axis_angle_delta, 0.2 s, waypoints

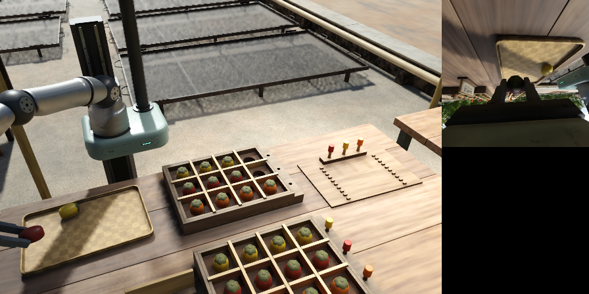R 583 -275 104, -13 69 -71, -98 -18 0, 36. Base. Camera 1307 -20 802, -75 29 -59, 37 93 -1

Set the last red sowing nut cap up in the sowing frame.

position: 0.0 0.1 1.1; rotation: 0.86 0.49 0.13 0.2; gripper: 3.0
base: 0.0 0.0 0.0
